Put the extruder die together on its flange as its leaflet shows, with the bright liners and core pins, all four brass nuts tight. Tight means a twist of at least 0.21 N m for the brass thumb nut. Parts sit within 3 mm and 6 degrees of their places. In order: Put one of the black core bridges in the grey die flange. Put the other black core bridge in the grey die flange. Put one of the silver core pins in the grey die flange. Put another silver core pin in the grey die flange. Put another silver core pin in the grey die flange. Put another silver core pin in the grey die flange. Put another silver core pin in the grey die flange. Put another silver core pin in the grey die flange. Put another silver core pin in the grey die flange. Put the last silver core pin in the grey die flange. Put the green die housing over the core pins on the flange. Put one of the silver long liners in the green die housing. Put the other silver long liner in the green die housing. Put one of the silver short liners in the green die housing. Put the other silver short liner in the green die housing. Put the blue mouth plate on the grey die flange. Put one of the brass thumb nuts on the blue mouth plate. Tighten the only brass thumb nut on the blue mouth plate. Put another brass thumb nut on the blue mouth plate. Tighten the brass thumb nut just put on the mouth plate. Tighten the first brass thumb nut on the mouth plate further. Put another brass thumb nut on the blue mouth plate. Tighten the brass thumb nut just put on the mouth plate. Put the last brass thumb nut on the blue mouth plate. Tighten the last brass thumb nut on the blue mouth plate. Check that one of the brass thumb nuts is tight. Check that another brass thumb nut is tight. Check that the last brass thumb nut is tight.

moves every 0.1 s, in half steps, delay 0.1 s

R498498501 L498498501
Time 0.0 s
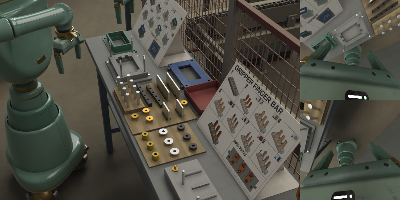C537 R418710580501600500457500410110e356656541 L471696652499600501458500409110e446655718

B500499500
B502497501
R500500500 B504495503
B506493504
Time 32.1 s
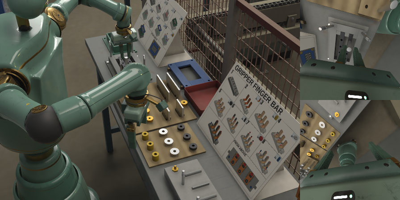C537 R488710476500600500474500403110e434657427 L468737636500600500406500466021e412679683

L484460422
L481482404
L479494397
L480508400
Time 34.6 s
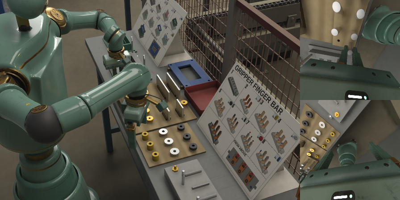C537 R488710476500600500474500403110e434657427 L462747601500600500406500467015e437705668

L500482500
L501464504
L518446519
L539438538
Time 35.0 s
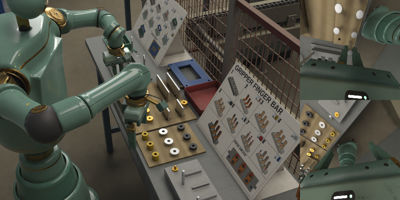C537 R488710476500600500474500403110e434657427 L463742602500600500406500467015e438702668

L552452561e477470524
L558472580
L548490595
L535496600
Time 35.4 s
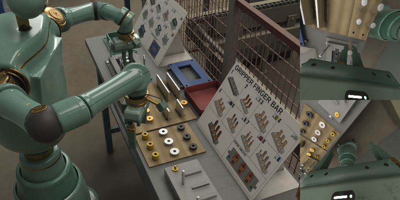C537 R488710476500600500474500403110e434657427 L474733616499600499406499467015e434695673

L519502602
L507506600
L500514575
L497520546
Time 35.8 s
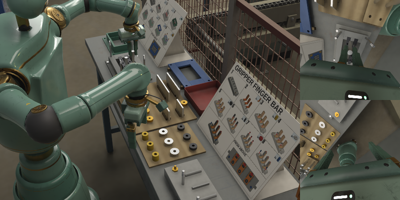C537 R488710476500600500474500403110e434657427 L477734637500600500406500466015e421688680

L497516519
L498508505
hold
hold
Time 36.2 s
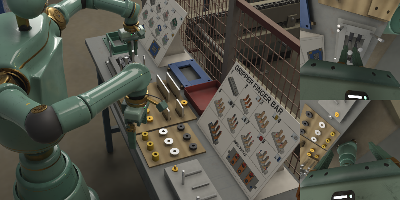C537 R488710476500600500474500403110e434657427 L476738641500600500406500467015e417685682

L497500499
hold
L500500500
hold
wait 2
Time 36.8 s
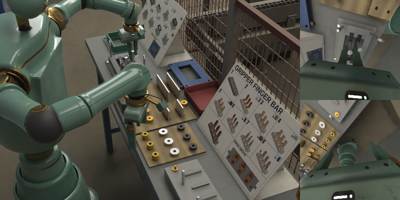C537 R488710476500600500474500403110e434657427 L476738641500600500406500467015e417685682

L499500498
L499504498
L499506498
L499508498
L499510498
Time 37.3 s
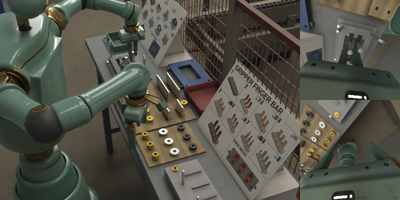C537 R488710476500600500474500403110e434657427 L476739641500600500406500467015e417685682

L500512500
L500510500
L500510500
L500510500
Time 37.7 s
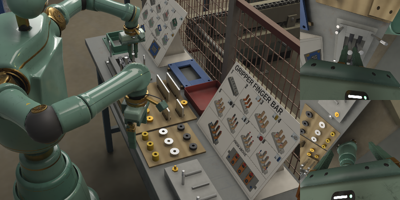C537 R488710476500600500474500403110e434657427 L477741641500600500406500466015e417686682

L500510500
L500510500499500498500
L498508501
L498504501
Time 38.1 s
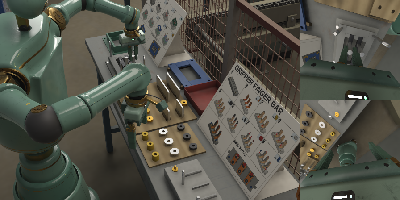C537 R488710476500600500474500403110e434657427 L477744641500600500406500467015e417686682

hold
hold
L500500500
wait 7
L500500500500500500515
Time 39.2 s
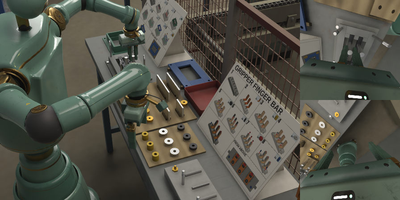C537 R488710476500600500474500403110e434657427 L476744641500600500406500467015e417686682

L500500500500500500506
L500498500
L498482501
L499466496
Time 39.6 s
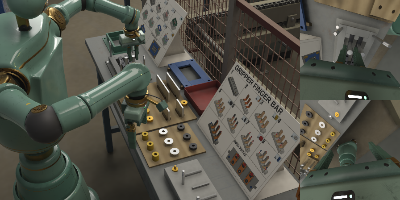C537 R488710476500600500474500403110e434657427 L477744641500600500406500467021e417686682

L497456471
L498454441500500500509
L499468415
L498486397501500502500
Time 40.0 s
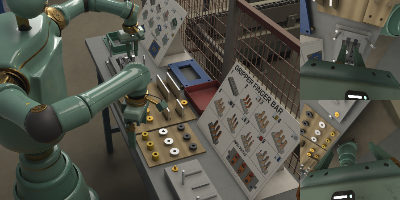C537 R488710476500600500474500403110e434657427 L477735632501600500406501467030e420688680

L497498389
L497500389
L496500392
L496502396
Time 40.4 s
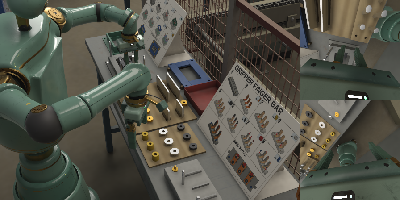C537 R488710476500600500474500403110e434657428 L477734609500600500406500467030e438696671

L498514423
L499524453
L497520482
L499510496
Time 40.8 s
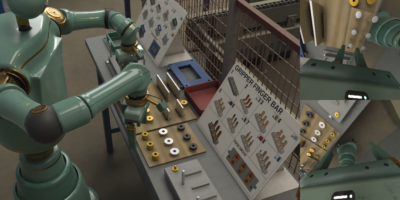C537 R488710476500600500474500403110e434657428 L476738595500600501406500467030e450700660

L500504500
hold
hold
hold
hold
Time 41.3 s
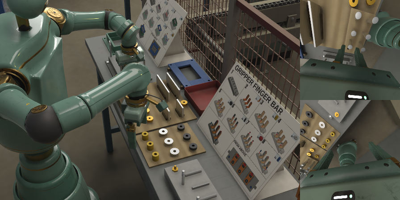C537 R488710476500600500474500403110e434657427 L476739595500600500406500467030e450701660

hold
L497520499e492524497
L497540499
L498542501
L501530502
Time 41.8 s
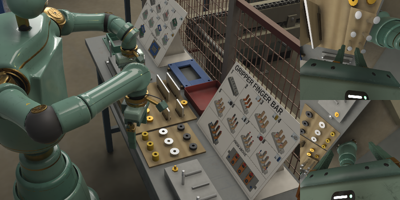C537 R488710476500600500474500403110e434657427 L476743595500600500406500467030e448705659

L500516500
hold
hold
L498498501500500500470
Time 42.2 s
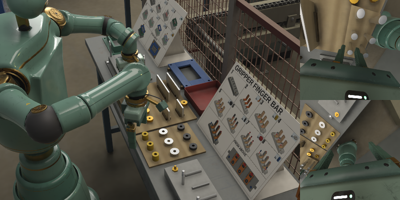C537 R488710476500600500474500403110e434657427 L476747595500600500406500467030e447708659

hold
hold
hold
hold
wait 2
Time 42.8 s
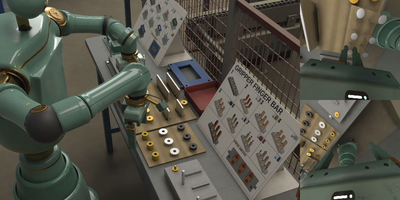C537 R488710476500600500474500403110e434657427 L476747595500600500406500467015e447708659

hold
L500496500
L500482500
L498460501
L498432505
L497410514
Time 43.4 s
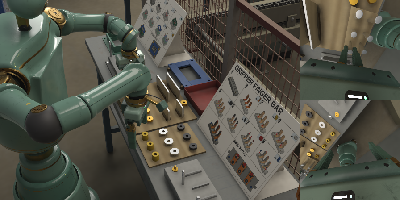C537 R488710476500600500474500403110e434657427 L476741595500600500406500467015e448705659

L497400531
L496406551
L495424575
L496446592
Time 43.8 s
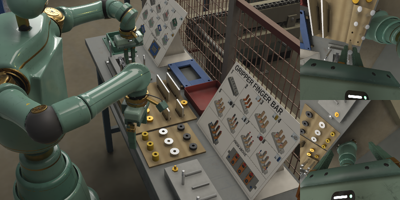C537 R488710476500600500474500403110e434657427 L476722603500600500406500467015e448690665

L495468603
L496484609
L497498611
L497506611
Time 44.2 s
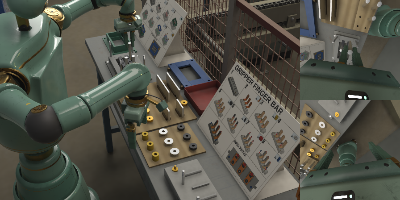C537 R488710476500600500474500403110e434657427 L475716625500600499406500467015e432683676

L495520607
L496534598
L497562568
L500582532
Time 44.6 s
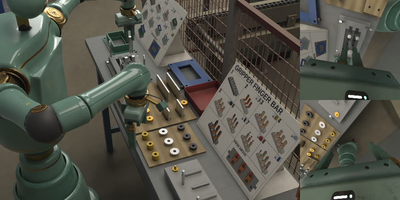C537 R488710476500600500474500403110e434657427 L474722646499600500406499466015e414678683

L500578511
L501558502
L499532498499500498500
L499512496
